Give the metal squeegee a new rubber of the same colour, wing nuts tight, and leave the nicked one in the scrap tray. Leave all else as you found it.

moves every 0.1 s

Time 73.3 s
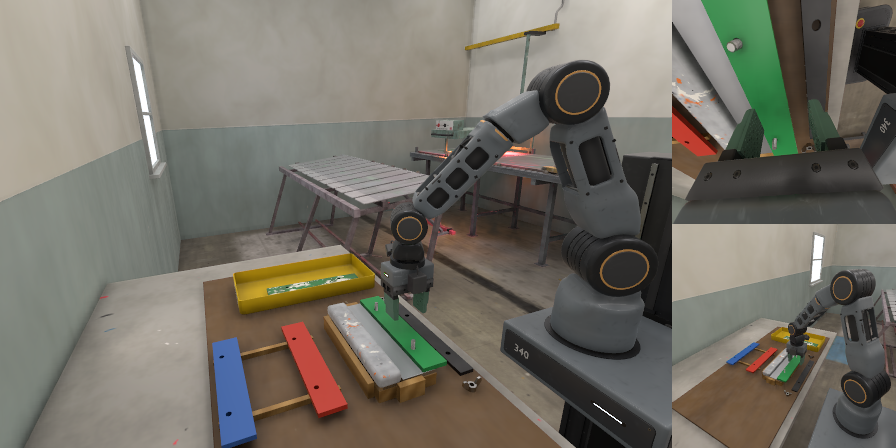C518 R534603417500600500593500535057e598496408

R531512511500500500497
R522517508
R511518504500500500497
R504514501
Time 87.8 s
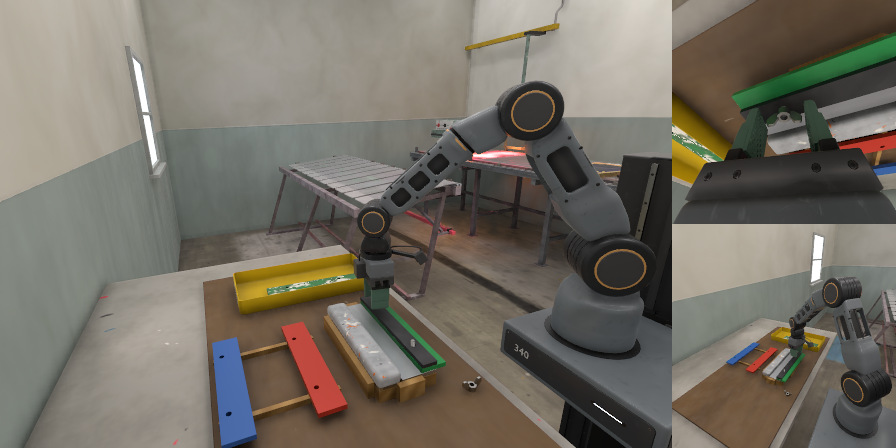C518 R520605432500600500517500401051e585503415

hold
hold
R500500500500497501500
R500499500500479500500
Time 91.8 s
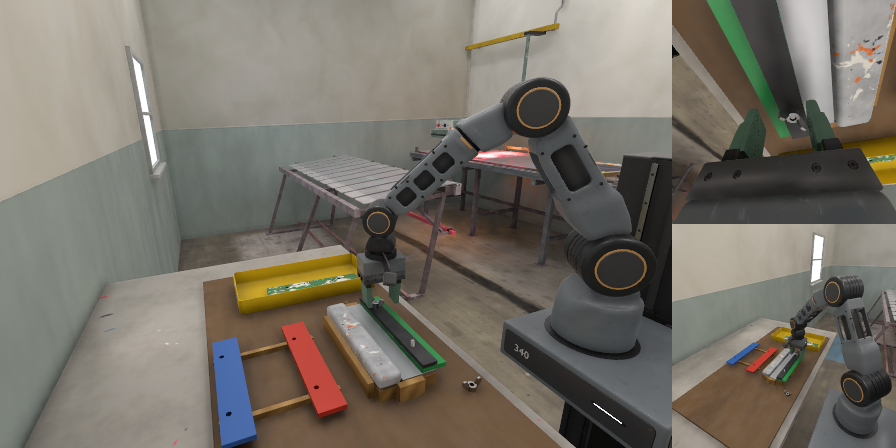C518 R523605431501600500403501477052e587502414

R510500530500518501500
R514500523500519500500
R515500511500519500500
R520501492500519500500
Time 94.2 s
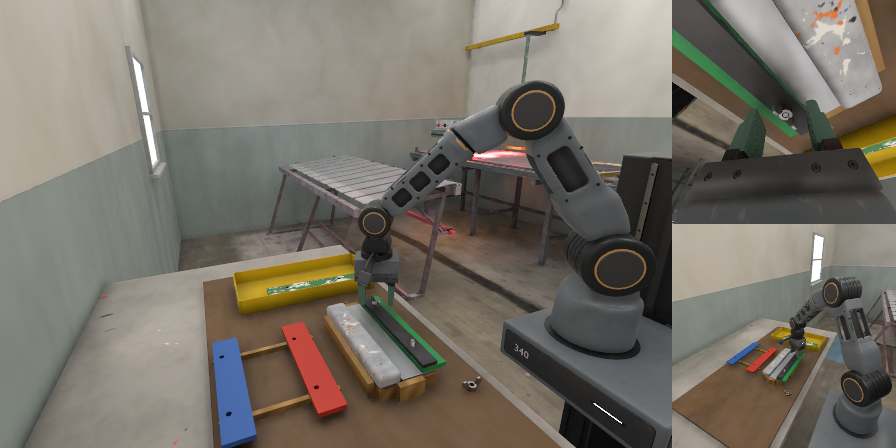C518 R520605432500600500401500516052e585503415

R499501500500451500500
R500501500500451500500
R500501500500451500500
R499500500500451500500
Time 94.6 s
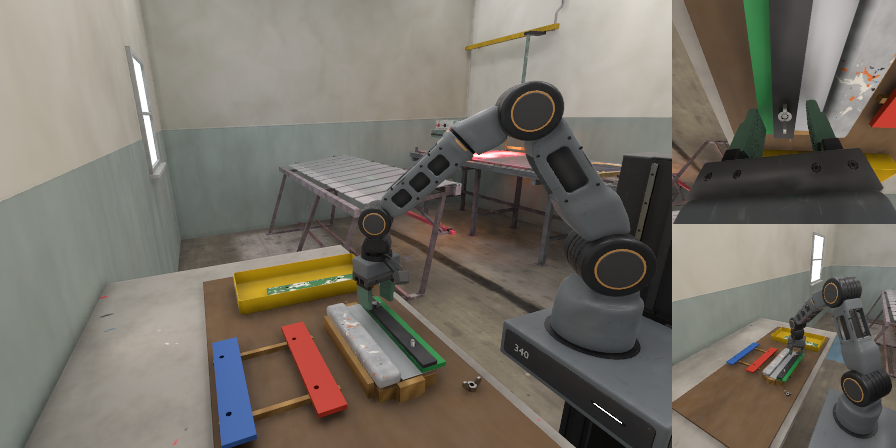C518 R520605432500600500417500445052e585503415

R499500500500451499500
R500501500500450499500
R500501500500450500500
R500501500500451500500
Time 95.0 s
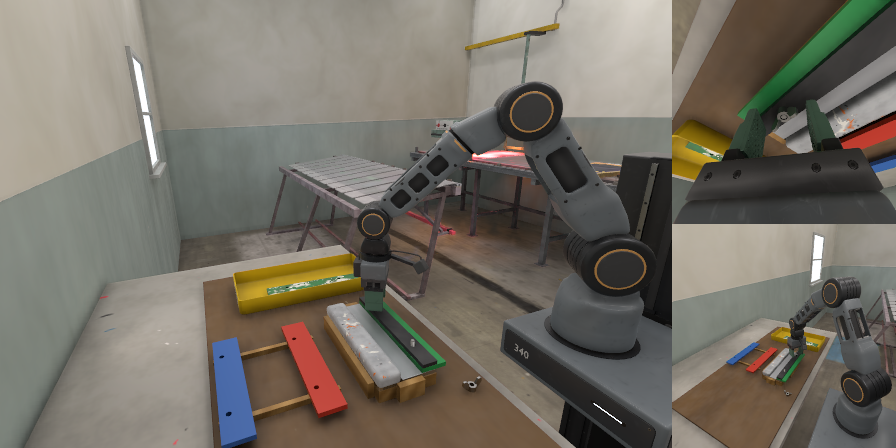C518 R520606432500600500486500401052e584503415

R500501500500451500500
R499501500500454500500
R500500500500471500500
hold
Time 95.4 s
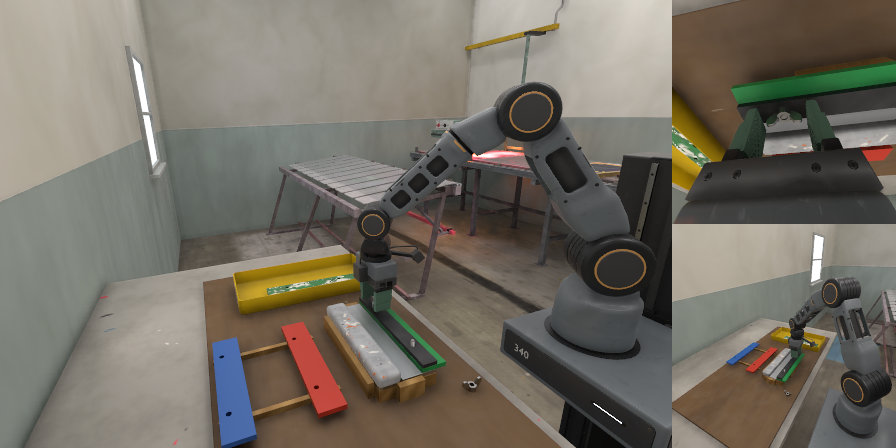C518 R520606432500600500539500408052e584503415

hold
R500500500500500500460
R500500500500500500460
R500500500500500500460
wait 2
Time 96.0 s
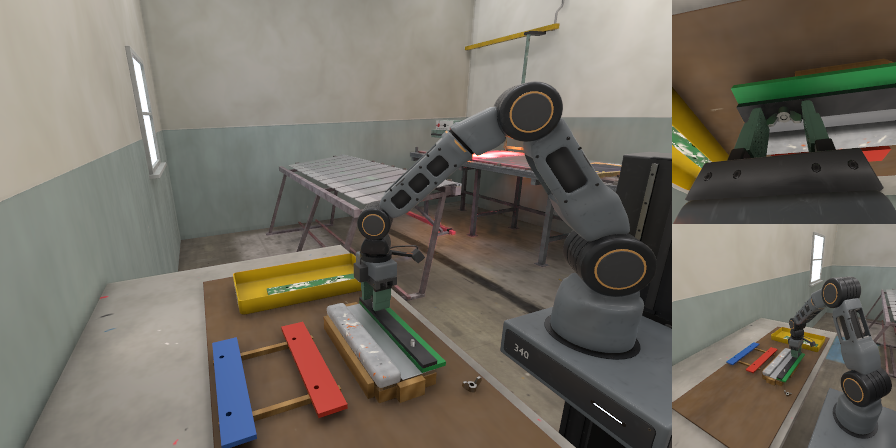C518 R520606432500600500539500408043e584503415

R500500500500500500460
R500500500500500500490
R500500500500500500490
R500500500500504500490
R500500500500520500500
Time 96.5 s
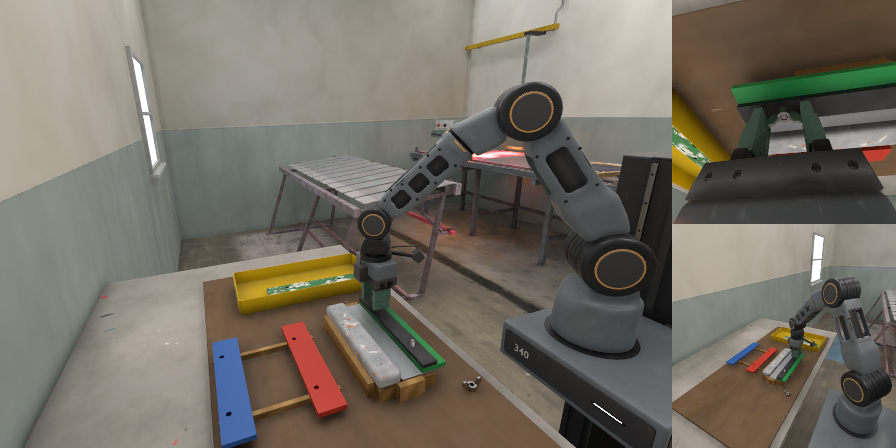C518 R520606432500600500537500407039e584503415

R500500500500537500500
R500500500500545500500
R500500500500547500500
R500500500500547500500
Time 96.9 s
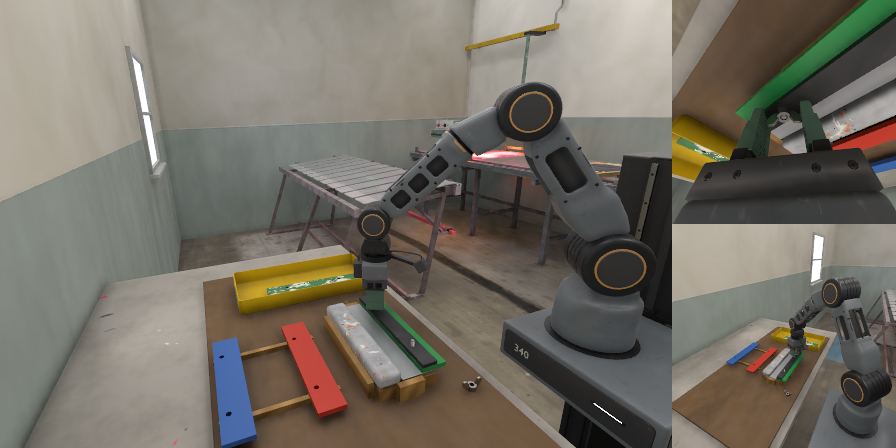C518 R520606432500600500476500403039e584503415

R500500500500547500500
R500500500500547500500
R500500500500547500500
R500500500500547500500
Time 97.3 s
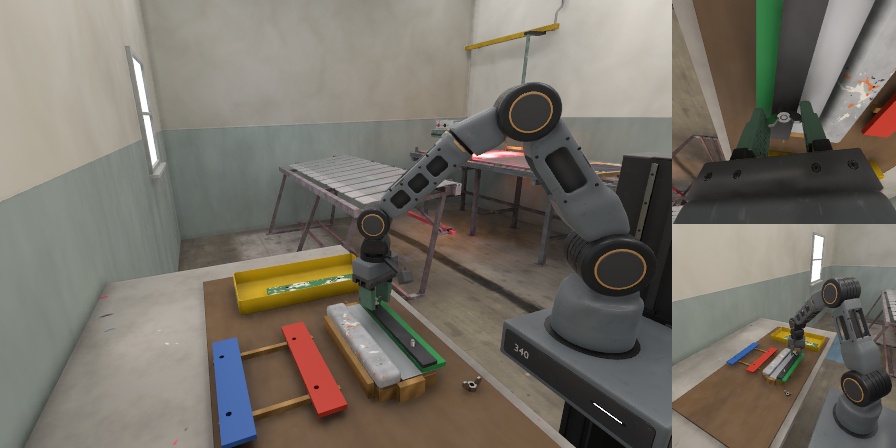C518 R520606432500600500424500435039e584504415

R500500500500547500500
R500500500500547500500
R500500500500547500500
R499500500500547500500
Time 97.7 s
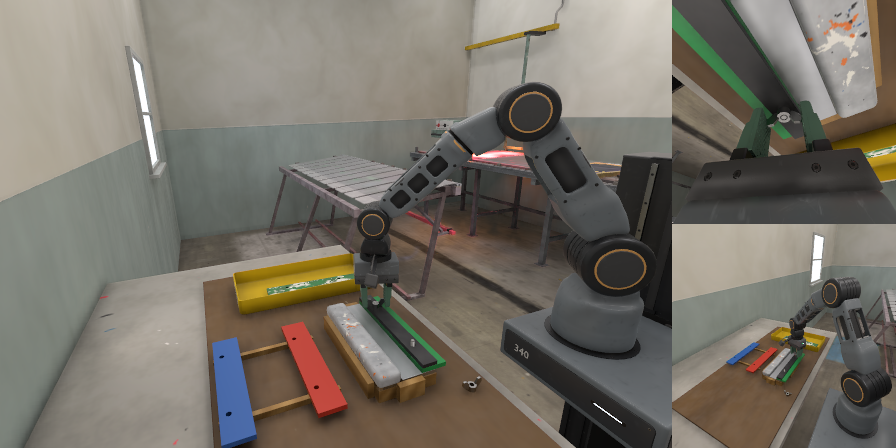C518 R520606432500600500400500501039e584504415

R499500500501547500500
R499500500501548500500
R500500500500545500500
R500500500500529501500
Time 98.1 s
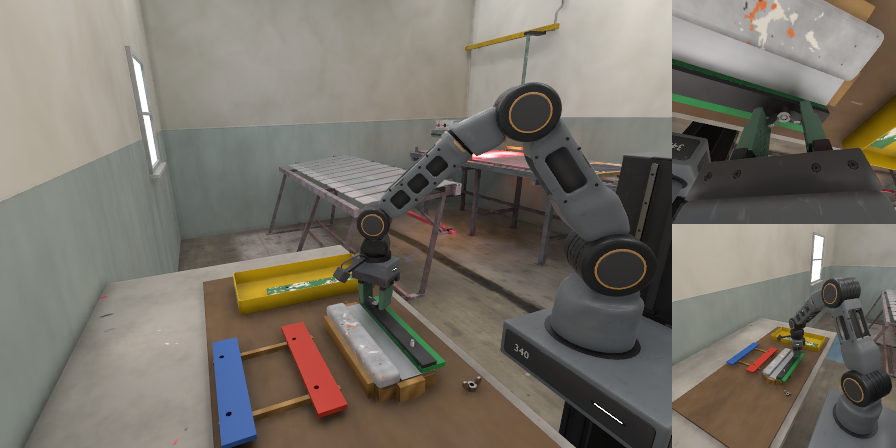C518 R520606432500600500428500569040e584504415

hold
R500500500500504500500
hold
R499500500500503500512
hold
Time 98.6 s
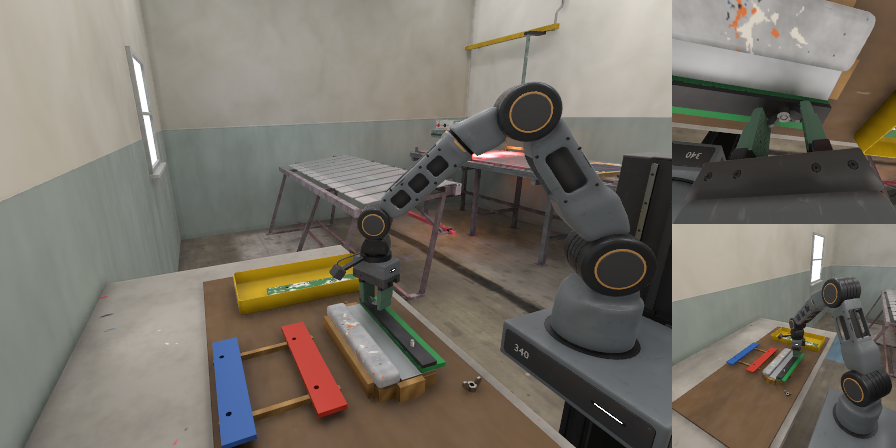C518 R520606432500600500434500575039e584503415

R499500500500502500500
hold
hold
hold
hold
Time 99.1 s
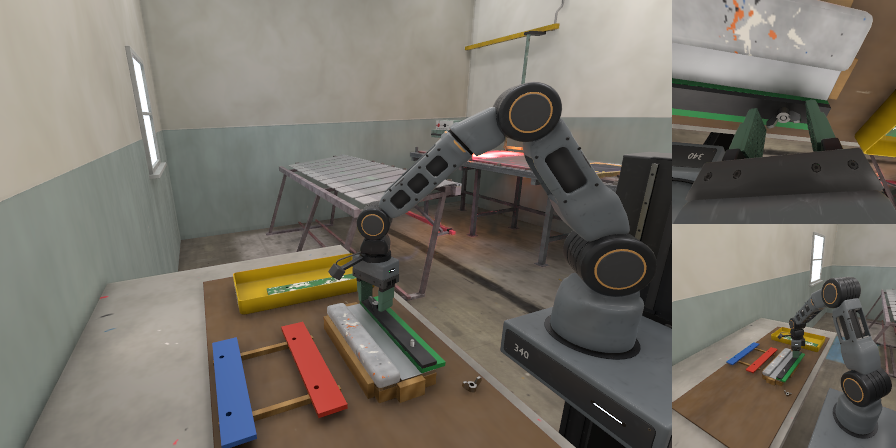C518 R520606432500600500435500576051e584504415

hold
R501495499500498500500
R502490497500494500500
R505488493500485500500
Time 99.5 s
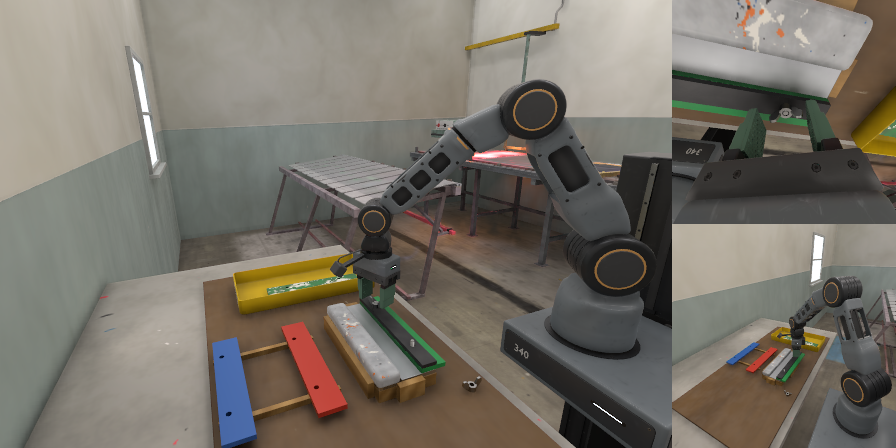C518 R520604431500600500432500574051e585503414

R509489488500476500500
R512493483500466500500
R514497480500459500500
R515499479500456499500
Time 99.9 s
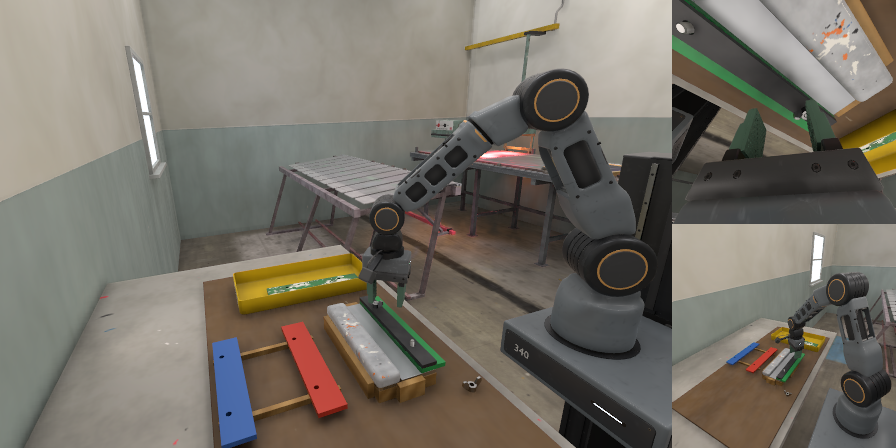C518 R526601423500600500403500525051e591499411

R516500479500456499500
R516500479499456500500
R516500479499456500500
R515500479500455500500
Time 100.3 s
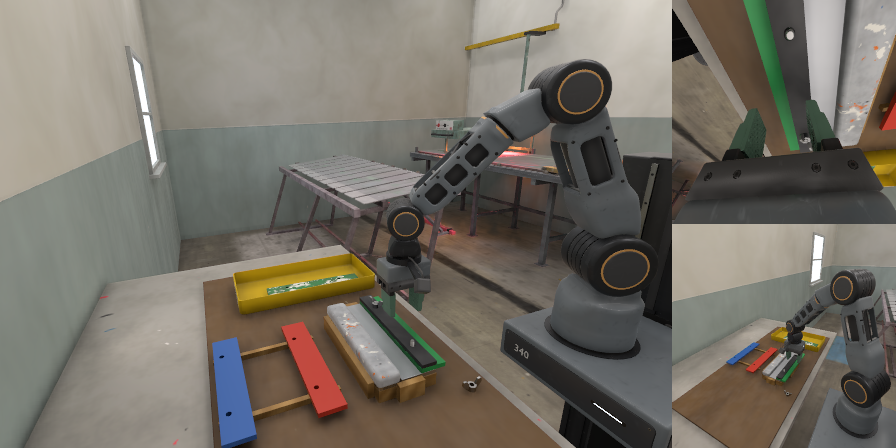C518 R532601415500600500405500467051e597496407

R515500479500455500500
R516500479500456499500
R516500479500456499500
R515500479499456500500
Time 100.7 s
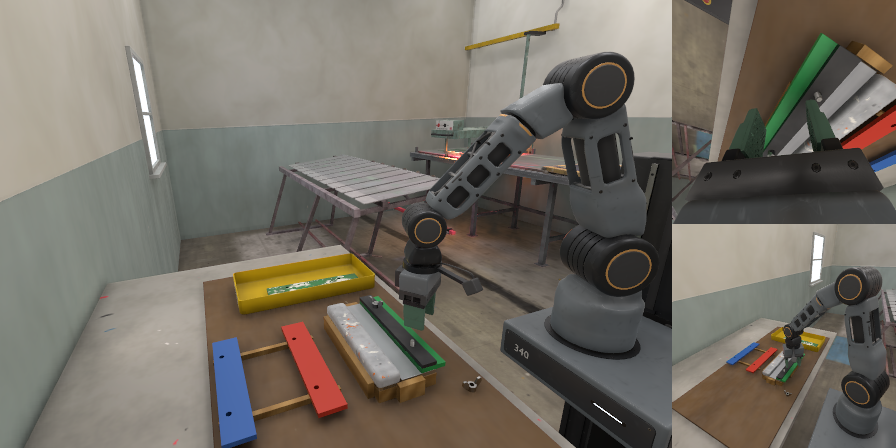C518 R539601406500600501447501415051e602495404

R515500479499456500500
R515500479500456500500
R515500479500456500500
R516500480500456499500
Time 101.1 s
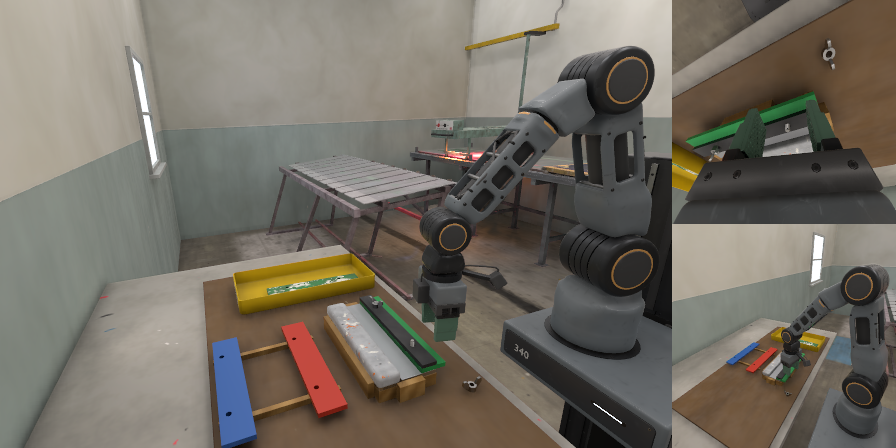C518 R546601395499600500520500402051e607493402

R515500480500456499500
R515500479499456500500
R515500479499455500500
R515501480500456500500
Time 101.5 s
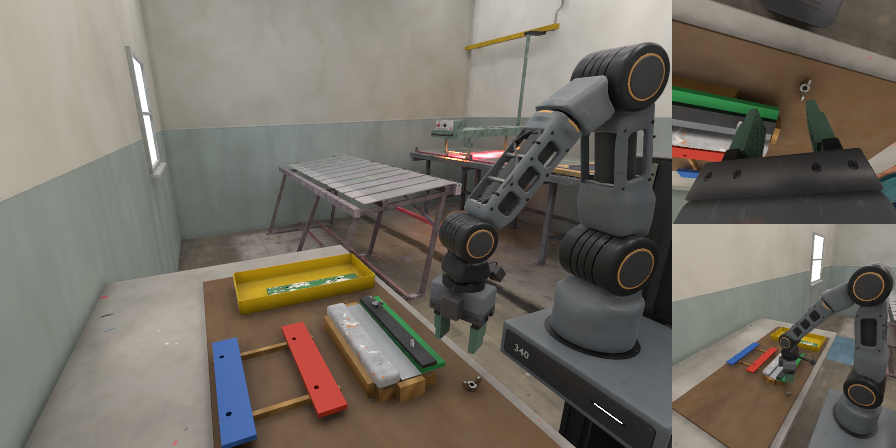C518 R553601386499600500577500436051e612492401

R514503482500456499500
R510509486500456499500
R506515491499456500500
R503521495499458500500
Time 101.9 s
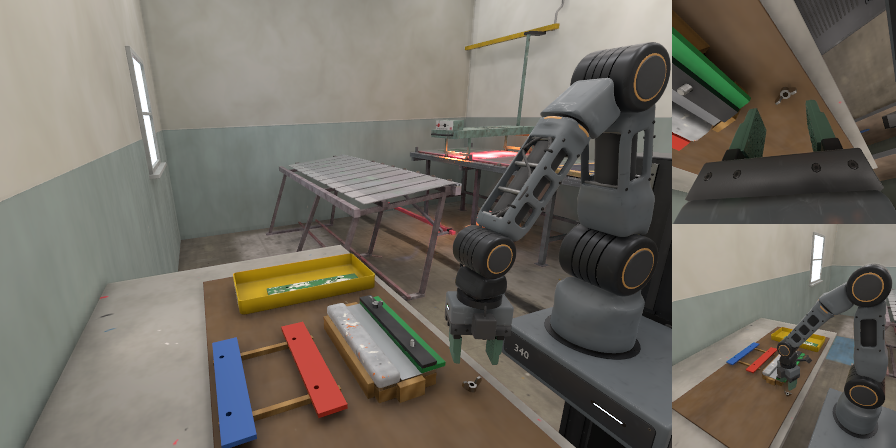C518 R557606381500600500600500497051e611492399

R501522498500462500500
R500517500500471500500
R500511501500482500500
R501505501500491500500
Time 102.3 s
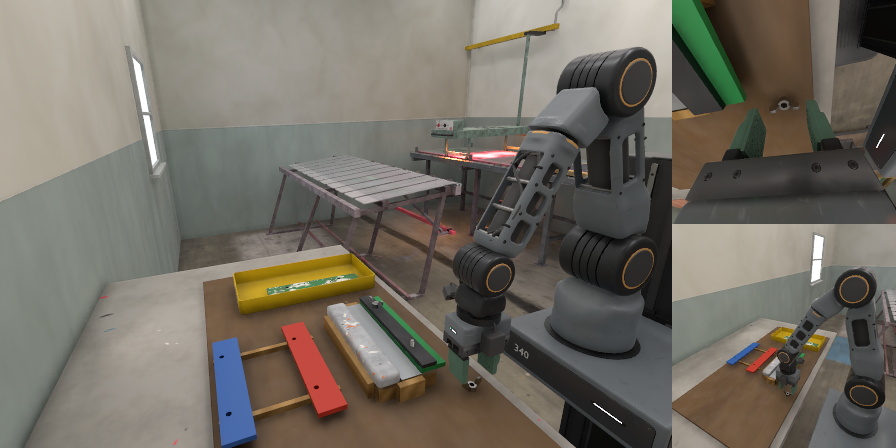C518 R557613381500600500594500534051e604494397

R500501500
hold
R500500500
hold
R500503500
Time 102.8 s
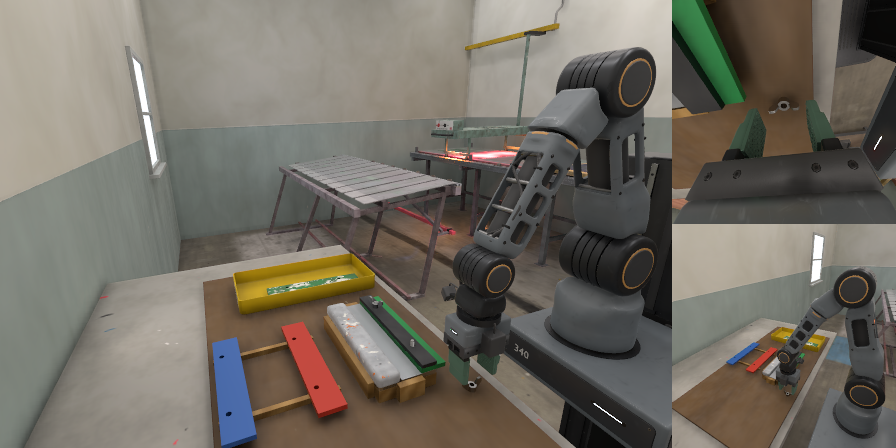C518 R557613380500600500593500535051e604494397

R500507500
R500510500
R500512500
R500510500
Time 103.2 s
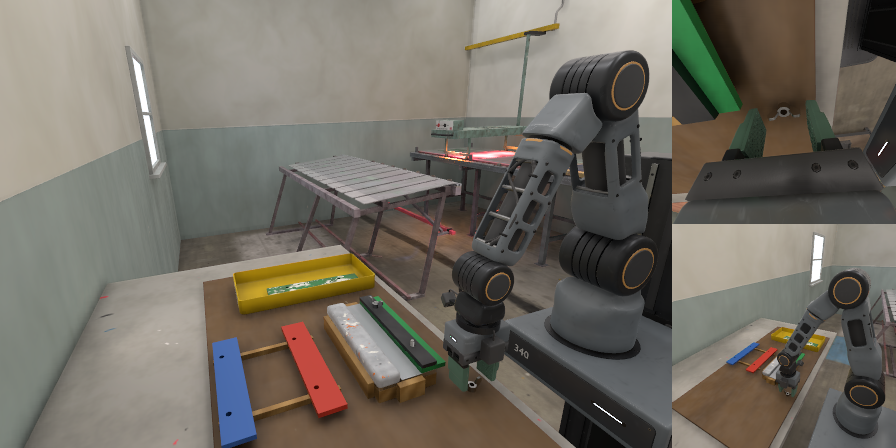C518 R557616380500600500594500535051e600496395

R500507499
hold
hold
R500500501500500500495
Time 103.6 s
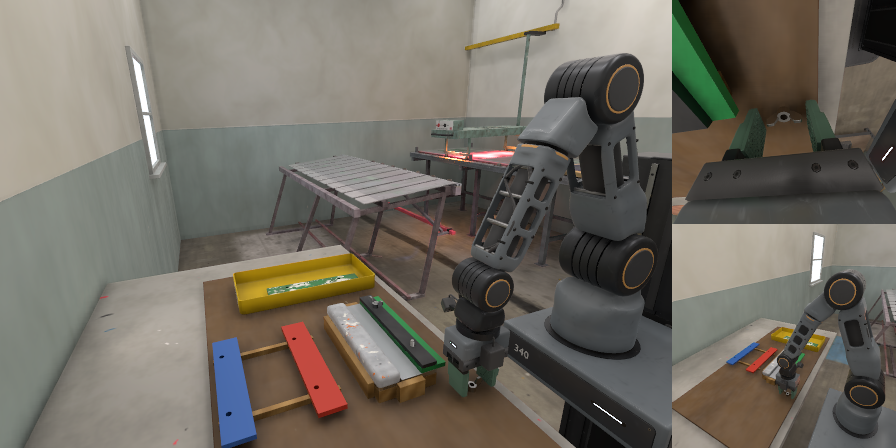C518 R557619380500600500594500535051e598496395

R500500501
hold
hold
R500500500500500500495
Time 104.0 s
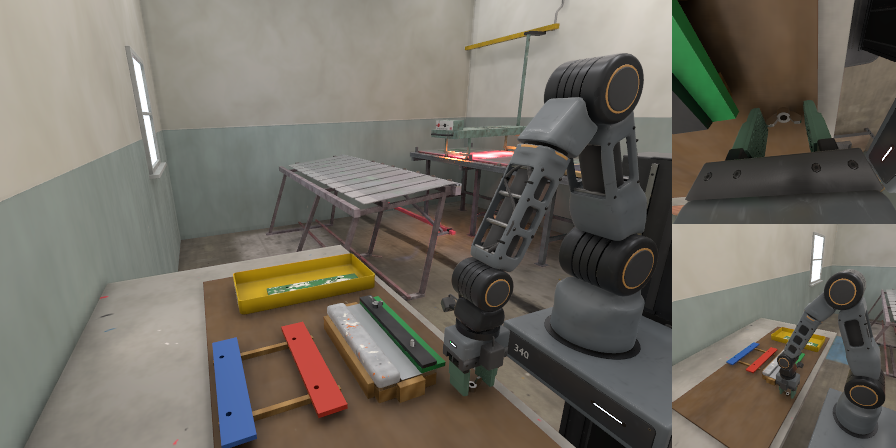C518 R557619380500600500594500535046e598496395

hold
R500500500500500500495
hold
R500500500500500500495
hold
R500500500500500500495
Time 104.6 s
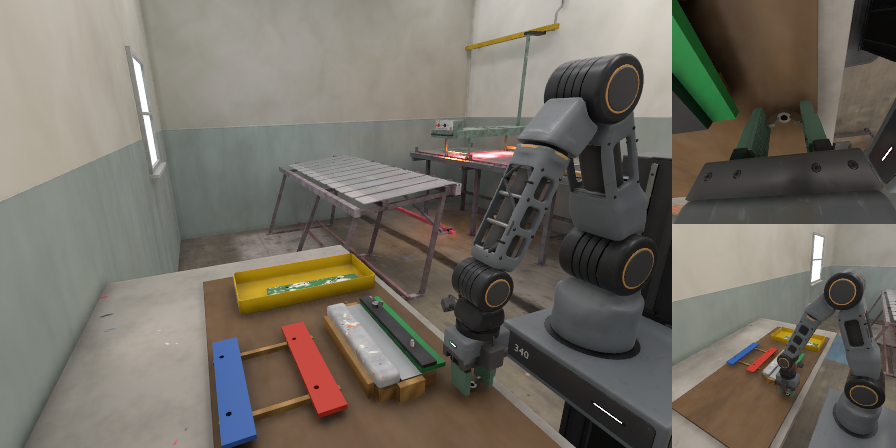C518 R557619380500600500594500535040e598496395

hold
hold
R499493500500498500500
R498485501500494500500
R496475503500489500500
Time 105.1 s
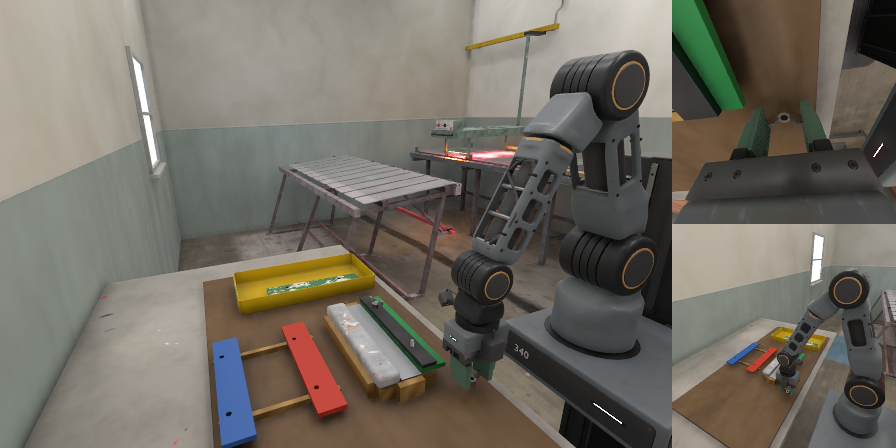C518 R557614381500600500591500541040e601495396

R494467504500485500500
R489467507500481500500
R482473512500477500500
R474484517500474500500
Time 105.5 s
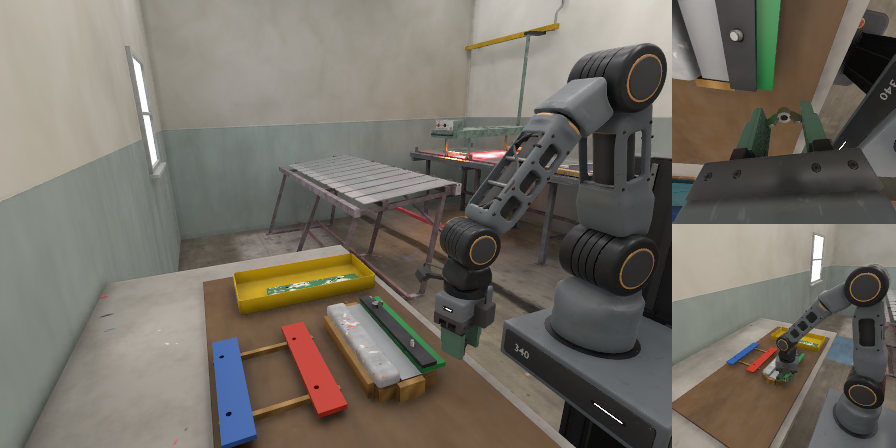C518 R550601385500600500574500567040e610493400

R468492521500472500500
R466497523500472500500
R468499522500473500500
R476500516500479500500
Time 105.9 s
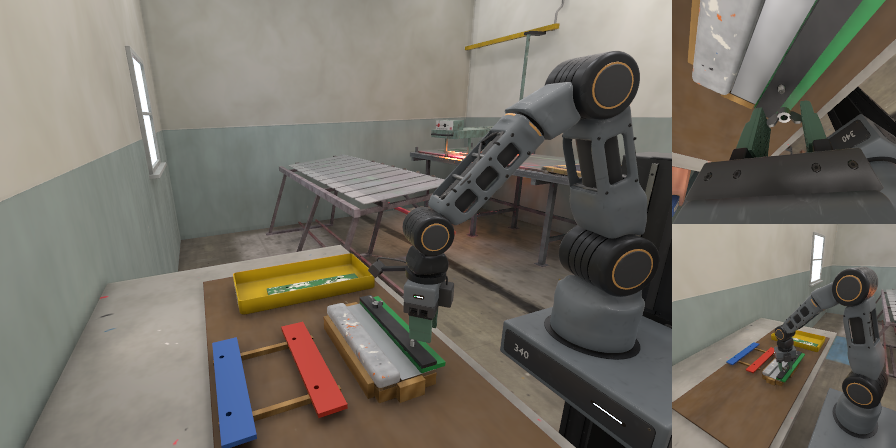C518 R537600394501600499541500591040e602495401

R484499510500487500500
R493499505501494501500
R498500502501498501500
hold
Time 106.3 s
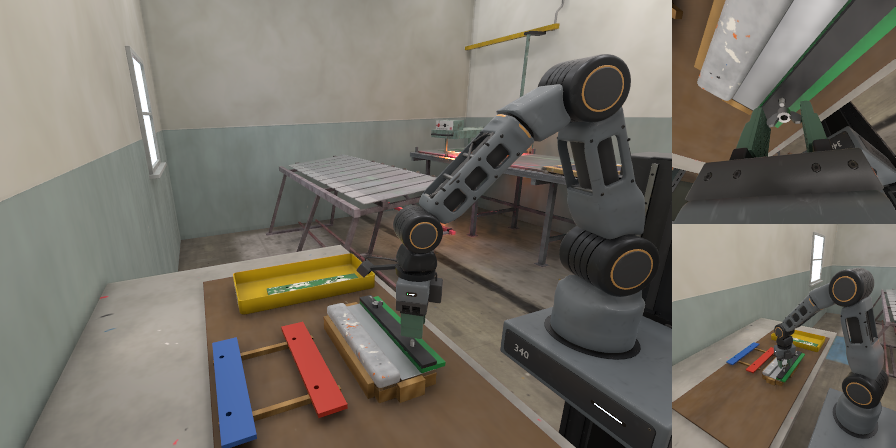C518 R534600396500600500533500594040e599496402

hold
R500501499
R500502499
R500504499
R499505499
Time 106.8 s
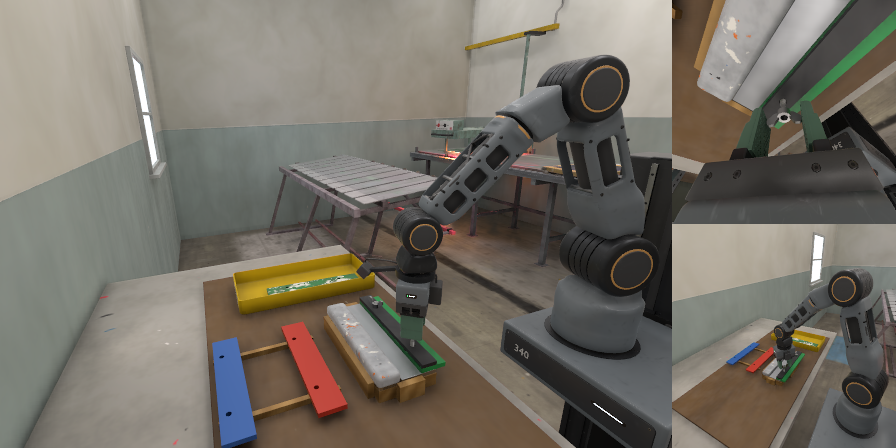C518 R534600396500600500533500594040e598496401

R499506499
R500507500
R500507500
R500505500
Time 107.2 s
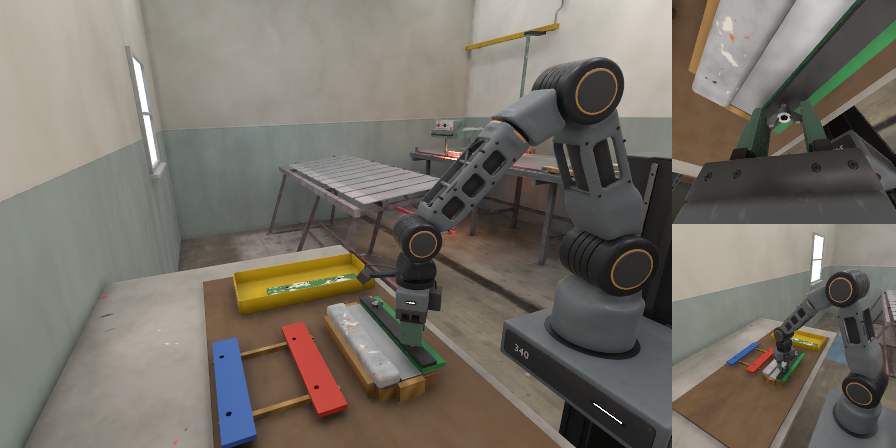C518 R534603396500600500533500594040e596497401

R500504500
R500503500499503500500
R500502500499519500500
R500501500500537500500
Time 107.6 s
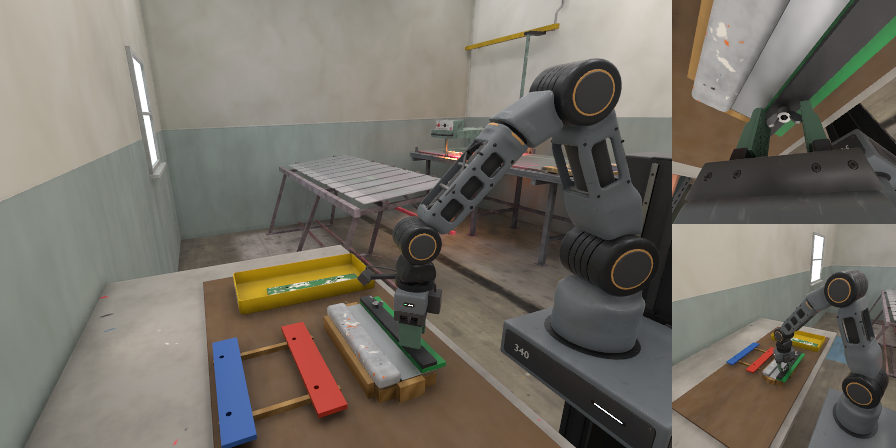C518 R533605396500600500544500590040e595497401

R500501500500545500500
R500501500500546500500
R500501500500546500500
R500501500500544500500
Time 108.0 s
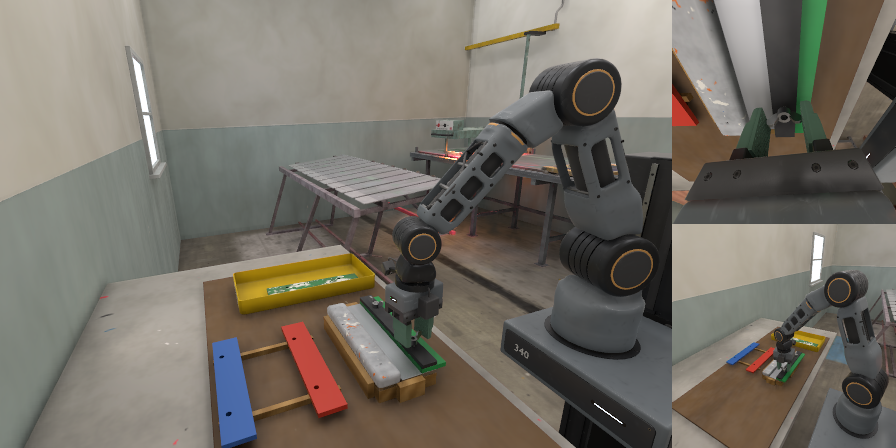C518 R534605396500600500591500542040e595497401

R500501499500528500500
R499501499500510500500
hold
hold
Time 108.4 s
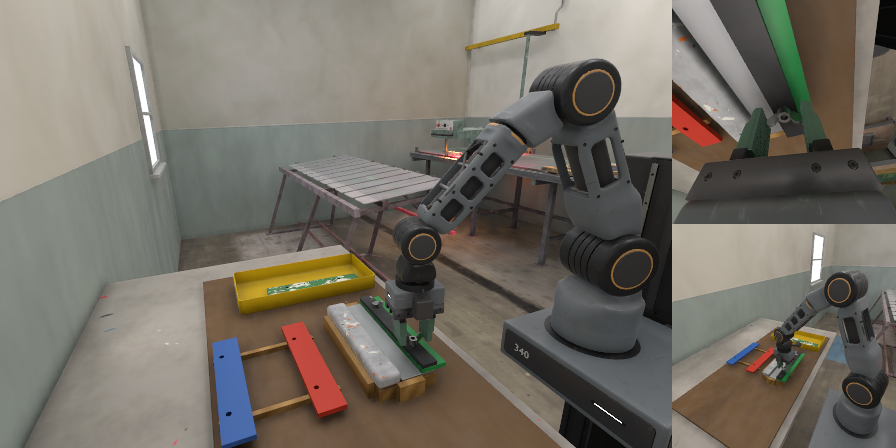C518 R534605396500600500598500519040e595497401

R499501500500500500512
hold
hold
hold
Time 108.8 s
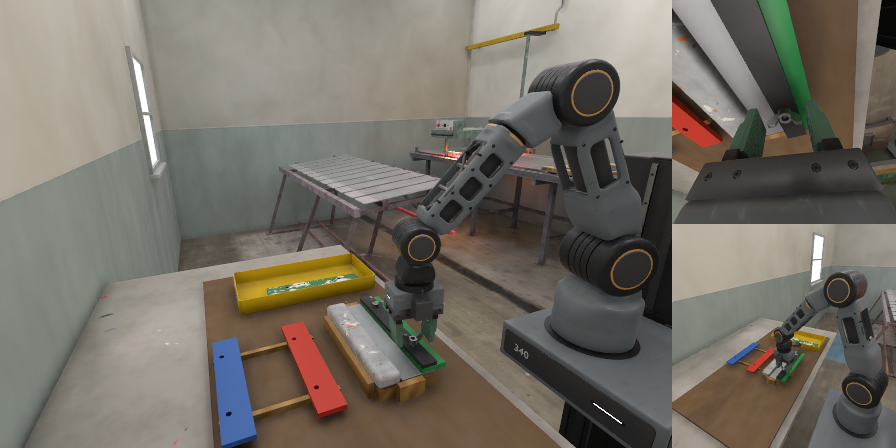C518 R533605396500600500598500519052e595497401

hold
hold
R500500500500489500500
R500499500500469500500
R500498500500454500500
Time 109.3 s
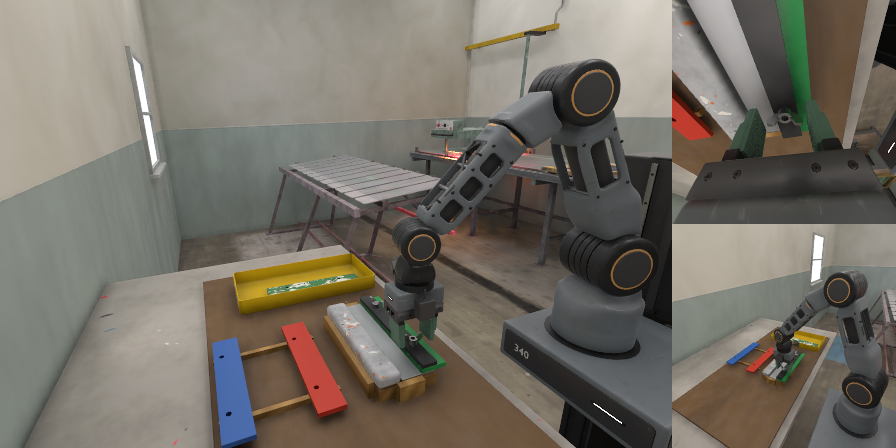C518 R533605396500600500592500539052e595497401

R500497500500450500500
R502498491500465500500
R504500475500493500500
R504500470500513500500
